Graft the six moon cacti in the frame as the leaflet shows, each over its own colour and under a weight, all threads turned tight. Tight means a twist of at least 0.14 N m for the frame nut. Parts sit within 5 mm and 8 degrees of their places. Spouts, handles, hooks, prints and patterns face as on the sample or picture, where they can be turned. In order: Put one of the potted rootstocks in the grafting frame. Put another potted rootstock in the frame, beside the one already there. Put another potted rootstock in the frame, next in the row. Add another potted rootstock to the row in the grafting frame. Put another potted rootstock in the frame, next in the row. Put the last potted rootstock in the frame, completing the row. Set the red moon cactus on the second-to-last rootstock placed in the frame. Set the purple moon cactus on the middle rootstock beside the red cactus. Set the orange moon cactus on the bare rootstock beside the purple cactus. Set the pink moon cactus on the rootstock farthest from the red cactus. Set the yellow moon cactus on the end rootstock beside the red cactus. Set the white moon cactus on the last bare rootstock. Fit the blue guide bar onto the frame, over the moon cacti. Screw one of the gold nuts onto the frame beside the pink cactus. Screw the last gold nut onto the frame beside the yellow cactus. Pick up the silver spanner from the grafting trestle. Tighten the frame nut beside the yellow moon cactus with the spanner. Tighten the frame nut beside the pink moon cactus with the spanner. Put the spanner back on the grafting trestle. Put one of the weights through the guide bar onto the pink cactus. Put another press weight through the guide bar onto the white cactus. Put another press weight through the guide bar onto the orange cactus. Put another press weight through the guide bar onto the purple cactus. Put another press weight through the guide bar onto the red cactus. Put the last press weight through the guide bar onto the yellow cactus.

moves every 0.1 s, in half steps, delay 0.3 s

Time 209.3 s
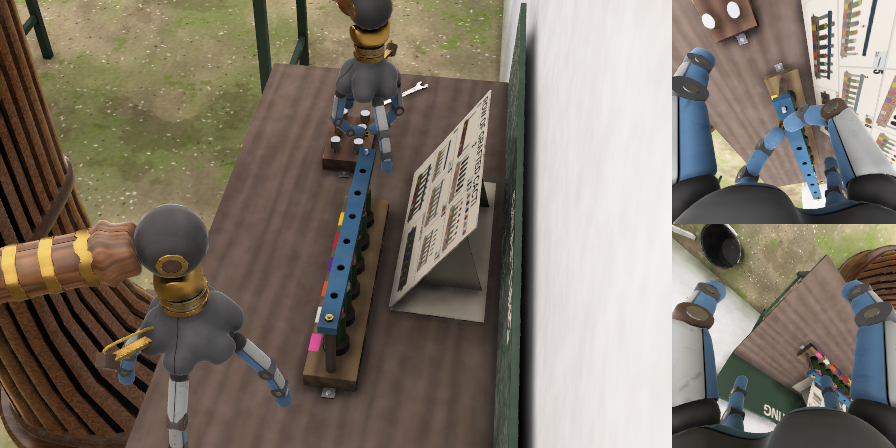C545 R449737411500600500517500598195t500390679i609500679m500609679r391500679e345679407 L510773589498600491592505538007t500513662i621500674m500487662r379500674e463723686

L499498501502426507500e507482501
L499504501500452506500
L497514500500482503500
L497512503500496500500
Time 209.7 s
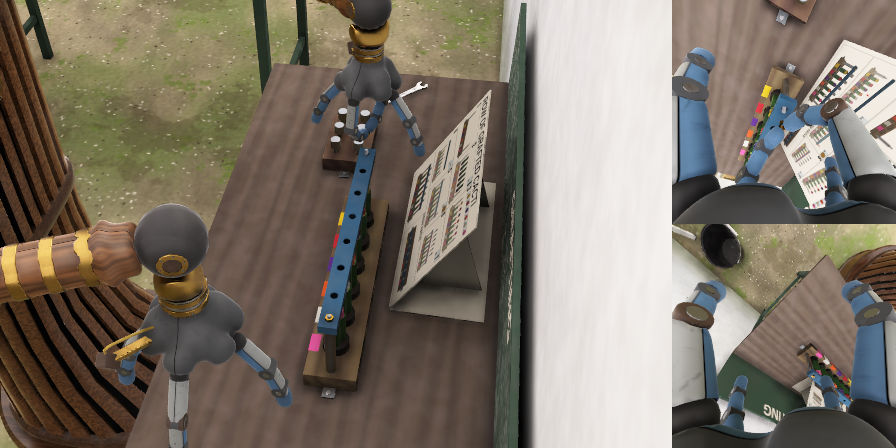C545 R449737411500600500517500598195t500390679i609500679m500609679r391500679e345679407 L510773589499600491544508589007t500513662i621500674m500487662r379500674e462727685

L497504503
hold
hold
L497516500
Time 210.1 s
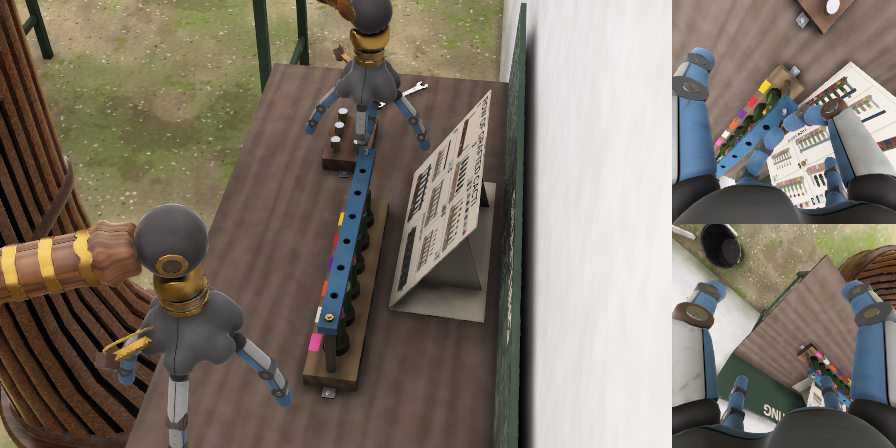C545 R449737411500600500517500598195t500390679i609500679m500609679r391500679e345679407 L510775589498600491523509597007t500513662i621500674m500487662r379500674e462727685

L497530500
L499528501
L499520501t500497499m500504497
L497514500
